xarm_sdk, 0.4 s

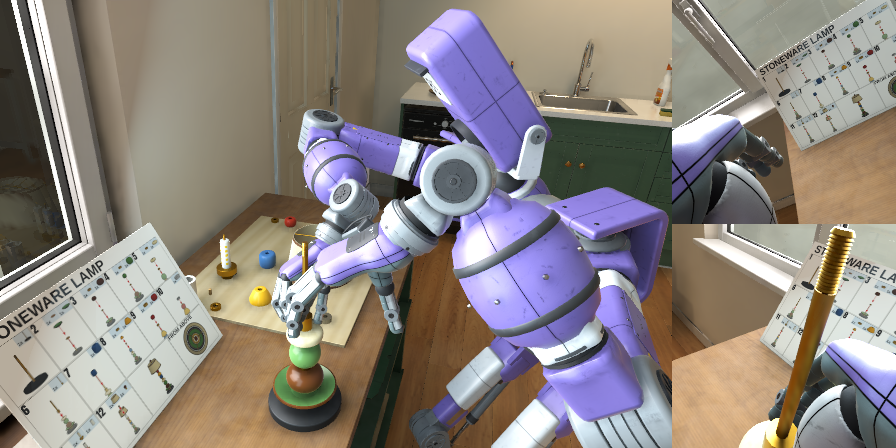R 479 2 200, 5 38 -92, 99 -13 0, 28, tips 14 25 125, 24 66 126, 6 68 125, -10 43 56. L 493 229 362, 0 0 -100, -91 42 0, 96, tips 15 12 123, 21 -106 124, 4 -106 125, -13 -107 122. Base. Camera 675 669 722, -31 -84 -44, -94 34 3
right.set_servo_cartesian([479.2, 2.3, 200.3, -179.8, -22.4, 82.5])
right.set_gripper_position(244)
right.move_thumb(14.2, 24.5, 124.7)
right.move_index(24.4, 66.2, 125.5)
right.move_middle(6.3, 68.1, 125.3)
right.move_ring(-9.9, 43.3, 55.5)
left.set_servo_cartesian([492.6, 229.0, 362.1, -179.9, -0.1, -114.8])
left.set_gripper_position(850)
left.move_thumb(15.1, 12.0, 123.1)
left.move_index(21.1, -105.7, 124.2)
left.move_middle(4.0, -106.2, 125.3)
left.move_ring(-12.5, -106.9, 121.5)
base.move(0.0, 0.0, 0.0)

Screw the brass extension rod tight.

right.set_servo_cartesian([479.9, 2.2, 200.6, -179.8, -22.6, 119.5])
right.set_gripper_position(263)
right.move_thumb(15.2, 24.2, 124.7)
right.move_index(24.4, 68.8, 125.5)
right.move_middle(6.3, 68.3, 125.3)
right.move_ring(-9.8, 41.7, 61.9)
left.set_servo_cartesian([492.9, 229.7, 361.6, -179.9, 0.0, -114.8])
